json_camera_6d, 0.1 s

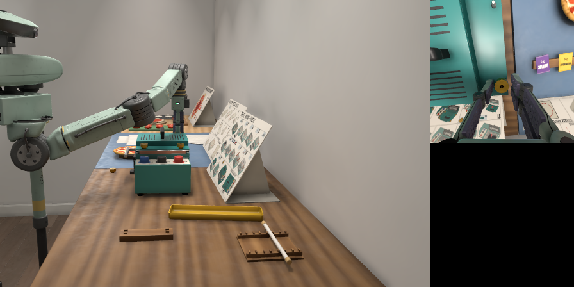R -157 -54 1752, -2 98 20, -3 -20 98, 34. Base. Camera 473, 2 -98 -20
{"arm": {"position": [-0.157, -0.054, 1.752], "rotation": [-0.999, -0.015, -0.039, -0.035, -0.201, 0.979], "gripper": 0.034}, "base": [0.000, 0.000, 0.000]}

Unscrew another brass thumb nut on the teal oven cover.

{"arm": {"position": [-0.158, -0.054, 1.752], "rotation": [-0.870, -0.117, 0.479, 0.492, -0.164, 0.855], "gripper": 0.034}, "base": [0.000, 0.000, 0.000]}
